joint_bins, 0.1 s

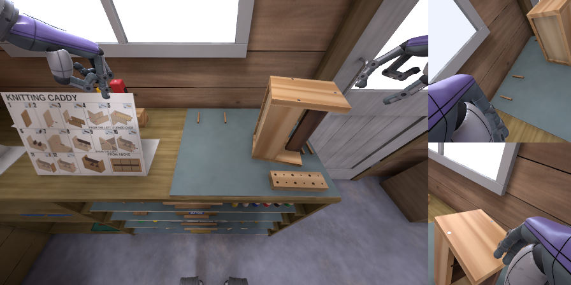R joints 133 86 -87 97 116 -70 -4, 464 -364 336, -2 32 -95, 93 35 10, 48, tips 15 17 124, 24 80 126, 6 80 125, -10 40 66. L joints 112 74 -58 117 97 -80 11, 446 247 335, 0 0 -100, -82 57 0, 0, tips 21 -44 80, 17 -47 124, 6 -43 75, -10 -41 66. Torso joints 441. Base. Head 1 49. Camera 160 1 501, 66 1 -75, 1 -100 0

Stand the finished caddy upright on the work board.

124 127 128 112 138 127 123 110 128 128 128 128 129 128 128 127 128 128 128 128 128 128 128 128 128 128 128 0 128 128 128 128 128 128 128 128 128 128 128 128 128 128 128 128 128 128
